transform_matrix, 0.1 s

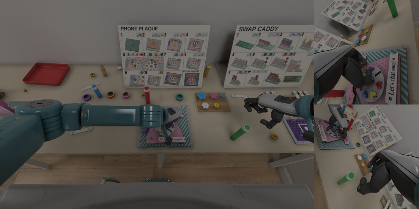R 361 -348 940, 0 0 -100, 85 53 0, 24, tips 17 20 106, 17 74 108, 6 44 75. L 392 -65 814, 1 0 -100, -69 72 -1, 10, tips 17 -29 106, 18 -65 108, 6 -44 74. Base. Head 0 57. Camera 125 0 1388, 54 0 -84, 0 -100 0
right matrix: -0.533 0.846 0.003 0.361 0.846 0.533 0.002 -0.348 0.000 0.004 -1.000 0.940; gripper: 0.024; thumb: 0.017 0.020 0.106; index: 0.017 0.074 0.108; middle: 0.006 0.044 0.075
left matrix: -0.720 -0.694 0.015 0.392 -0.694 0.720 -0.004 -0.065 -0.008 -0.013 -1.000 0.814; gripper: 0.010; thumb: 0.017 -0.029 0.106; index: 0.018 -0.065 0.108; middle: 0.006 -0.044 0.074
base: 0.000 0.000 0.000
head: 0.000 0.999

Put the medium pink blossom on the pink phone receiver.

right matrix: -0.584 0.812 0.003 0.385 0.812 0.584 0.002 -0.341 0.000 0.004 -1.000 0.934; thumb: 0.017 0.019 0.106; index: 0.017 0.073 0.108
left matrix: -0.721 -0.693 0.014 0.391 -0.693 0.721 -0.004 -0.055 -0.008 -0.013 -1.000 0.832; gripper: 0.013; thumb: 0.017 -0.027 0.106; index: 0.018 -0.067 0.108
